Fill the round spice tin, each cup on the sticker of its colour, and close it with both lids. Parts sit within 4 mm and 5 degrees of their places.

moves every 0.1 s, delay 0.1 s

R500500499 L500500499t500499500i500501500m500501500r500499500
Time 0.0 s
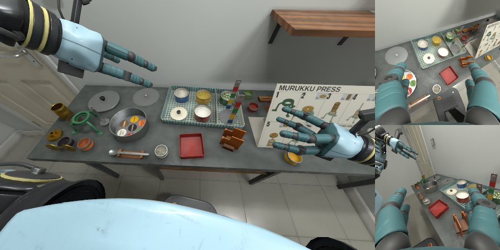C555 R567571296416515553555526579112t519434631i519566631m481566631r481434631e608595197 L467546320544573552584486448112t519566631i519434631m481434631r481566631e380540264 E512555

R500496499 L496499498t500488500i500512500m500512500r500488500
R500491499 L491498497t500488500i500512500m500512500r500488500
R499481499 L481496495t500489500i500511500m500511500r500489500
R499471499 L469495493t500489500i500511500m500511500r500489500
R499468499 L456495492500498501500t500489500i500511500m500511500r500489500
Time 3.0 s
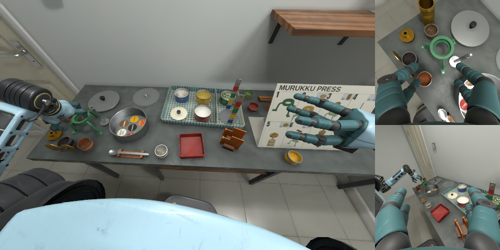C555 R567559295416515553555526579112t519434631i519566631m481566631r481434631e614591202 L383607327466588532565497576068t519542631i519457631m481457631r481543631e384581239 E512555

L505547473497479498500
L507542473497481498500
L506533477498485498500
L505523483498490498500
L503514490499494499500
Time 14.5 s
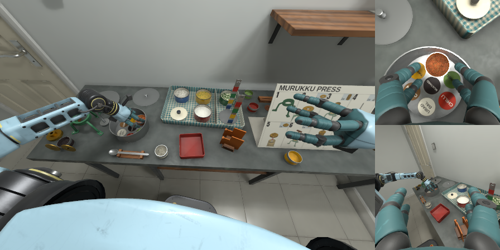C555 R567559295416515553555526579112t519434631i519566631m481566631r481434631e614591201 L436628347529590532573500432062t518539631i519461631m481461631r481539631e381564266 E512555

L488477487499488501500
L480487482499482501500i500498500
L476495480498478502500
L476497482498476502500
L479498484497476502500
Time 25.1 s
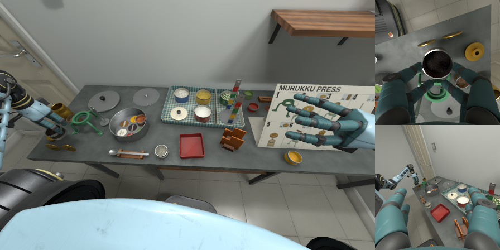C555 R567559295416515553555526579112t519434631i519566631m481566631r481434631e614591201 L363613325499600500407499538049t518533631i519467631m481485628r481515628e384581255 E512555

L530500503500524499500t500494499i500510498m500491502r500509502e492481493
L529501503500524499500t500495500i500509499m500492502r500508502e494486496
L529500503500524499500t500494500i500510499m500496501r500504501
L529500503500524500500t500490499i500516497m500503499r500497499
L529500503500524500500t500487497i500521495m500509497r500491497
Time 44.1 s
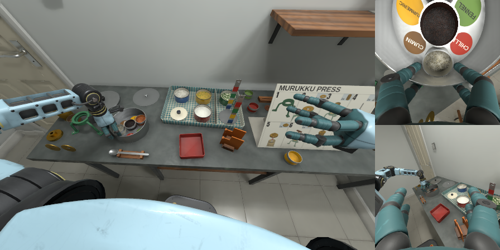C555 R567559295416515553555526579112t519434631i519566631m481566631r481434631e614591201 L410632332494600496556500417059t518538631i519462632m481463631r481537631e381551270 E512555

L511464495499492501500
L523467491499485501500
L535472487499479501500
L543475484499477500500e505473514
L548477482499476500500e509466518
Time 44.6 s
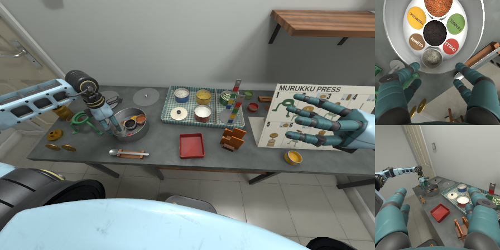C555 R567559295416515553555526579112t519434631i519566631m481566631r481434631e614591201 L417619330494600495567500426067t518541631i519458632m481459631r481541631e381553269 E512555

L550479481499476500500
L552479480499476500500
L552480480499476500500
L553480480499476499500
L552480481499476499500
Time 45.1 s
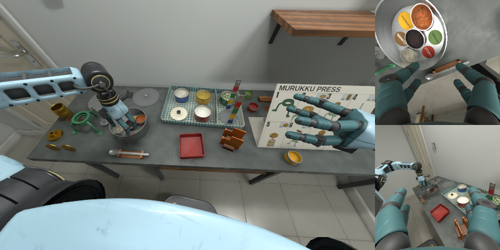C555 R567559295416515553555526579112t519434631i519566631m481566631r481434631e614591201 L438610323495600493589501454067t518542631i519458632m481459631r481541631e386537277 E512555

L552479481498476499500
L551480481498476499500
L548482482499477499500
L543484484499480499500
L532488488499485499500
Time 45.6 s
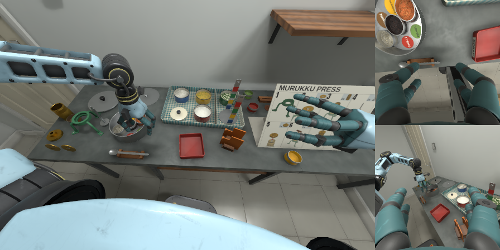C555 R567559295416515553555526579112t519434631i519566631m481566631r481434631e613591201 L459601315497599490599501487067t518542631i519458632m481459631r481541631e397522285 E512555

L522492491499490499500
L511496495
L504498497
hold
hold
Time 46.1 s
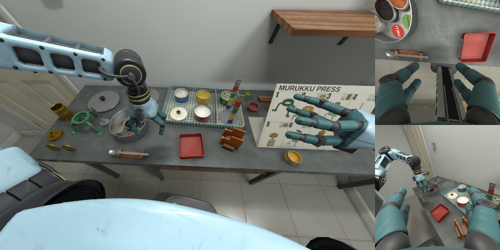C555 R567559295416515553555526579112t519434631i519566631m481566631r481434631e613591201 L468598312499599489600501501067t518542631i519458632m481459631r481541631e403516288 E512555

hold
B501497498
B504488490
B508476480
B511463469
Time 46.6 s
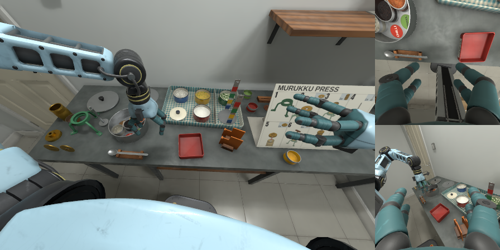C555 R567558295416515553555526579112t519434631i519566631m481566631r481434631e615591201 L469598312500599489600500501067t518542631i519458632m481459631r481541631e405517288 E512555

B514452461
B516444454
B517439450
B517437448
L499499498 B517439449
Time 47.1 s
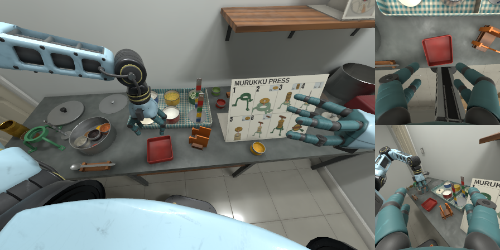C555 R567559295416515553555526579112t519434631i519566631m481566631r481434631e613591201 L469598312500599489600500501067t518542631i519458632m481459631r481541631e403517288 E512555

B516443453
B514450459
B512459467
B509472476
B505485486
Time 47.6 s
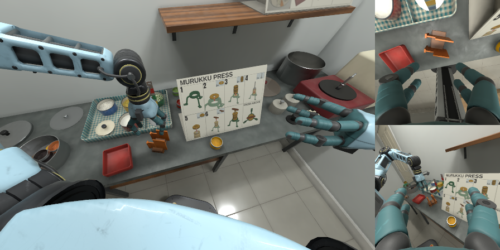C555 R566559295416514553555526579112t519434631i519566631m481566631r481434631e612591201 L468598312499599489600501501067t518542631i519458632m481459631r481541631e402517288 E512555

hold
hold
hold
hold
hold
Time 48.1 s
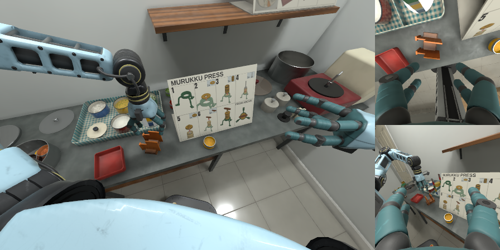C555 R567559295416515553555526580112t519434631i519566631m481566631r481434631e614591201 L469598312500599489600500501067t518542631i519458632m481459631r481541631e404517288 E512555

hold
hold
hold
L496501499500498500500
L494502500500496500500
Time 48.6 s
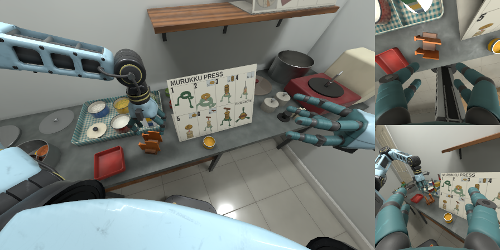C555 R567559295416515553555526579112t519434631i519566631m481566631r481434631e613591201 L469598312500599489600500501067t518542631i519458632m481459631r481541631e403517288 E512555

L488503501500491500500
L482504501500487500500
L475506502500482500500
L470508502501480500500
L468509503501478500500
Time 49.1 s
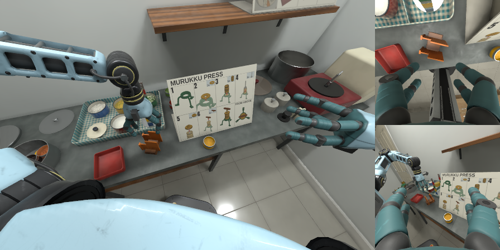C555 R567559295416515553555526579112t519434631i519566631m481566631r481434631e613591201 L463599313501599489599500515067t518542631i519458632m481459631r481541631e398519285 E512555

L467509503501477500500
L468509503500477500500
L468509503500477501500
L468509503500477501500e476542478
L468509503501477501500e476552475
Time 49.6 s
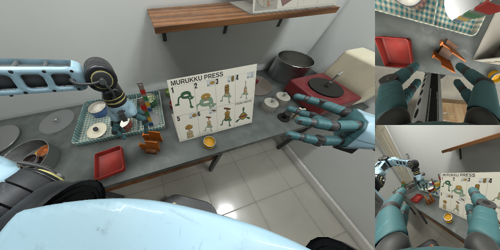C555 R567559295416515553555526579112t519434631i519566631m481566631r481434631e614591201 L450603314506599490588499547067t518542631i519458632m481459631r481541631e387530275 E512555

L471508502501479501500e483543478
L476507501500482501500
L482505500500487501500
L486503500500490501500
L492501499
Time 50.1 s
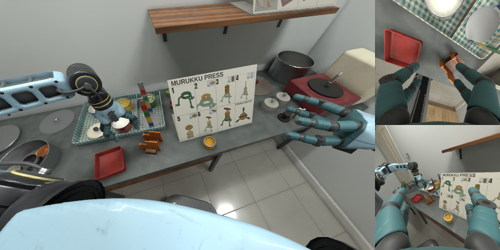C555 R567559295416515553555526579112t519434631i519566631m481566631r481434631e614591201 L439607316508599493571499570067t518542631i519458632m481459631r481541631e381541267 E512555

hold
L498500499
hold
hold
hold
hold
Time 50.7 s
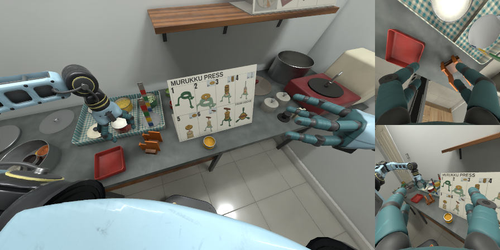C555 R567559295416515553555526579112t519434631i519566631m481566631r481434631e614591201 L436608316508599493568500574067t518542631i519458632m481459631r481541631e381537265 E512555

hold
L501499498
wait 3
L506500499
L512500499e498529509
L519500498e500571515
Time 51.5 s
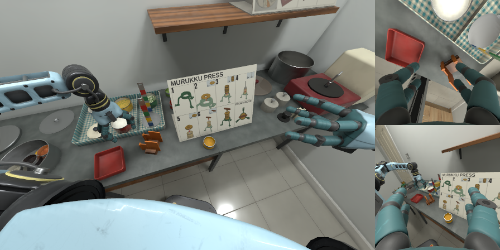C555 R567559296416515553555526579112t519434631i519566631m481566631r481434631e614591201 L437608316508599493568500574067t518542631i519458632m481459631r481541631e381538265 E512555

L524500499e507594519
L528500499e517593523
L540499499e528570534
L554499498e536548544
L564498498e541530551
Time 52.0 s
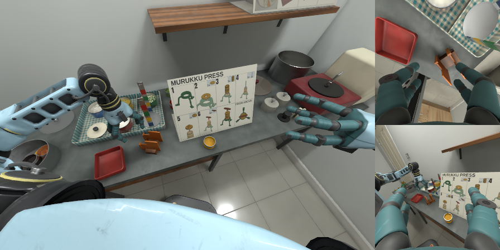C555 R567559295416515553555526579112t519434631i519566631m481566631r481434631e614591201 L448608316508599493567500574067t518542631i519458632m481459631r481541631e385569273 E512555

L567499498e543517552
L567499498e544506550
L566499498e545497547
L565499498e546490543
L565500498e548484540
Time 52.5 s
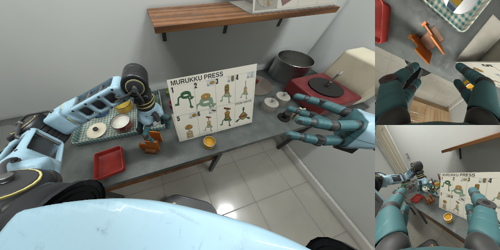C555 R567559295416515553555526579112t519434631i519566631m481566631r481434631e614591201 L475607315507600493568500574067t518542631i519458632m481459631r481541631e403577295 E512555

L565503498e550484535
L565506498e552486529
L564511499e554494522
L563517499
L560524499
